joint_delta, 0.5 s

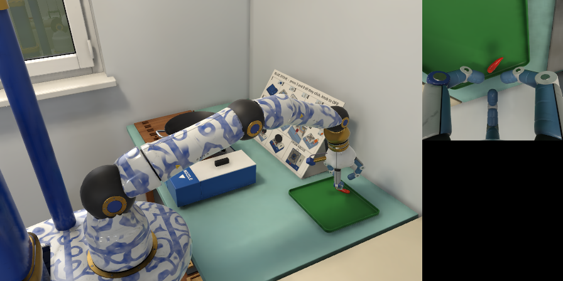R joints -4 70 6 42 -9 52 -27, 771 62 57, 29 0 -96, 77 59 23, 29, tips 0 -23 132, 19 11 132, -20 11 132. Torso joints 524. Base. Camera 55 -609 738, 32 81 -50, 92 -39 -5

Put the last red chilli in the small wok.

R443589434401456504576495t500504500i497499500m503499500 B500500500
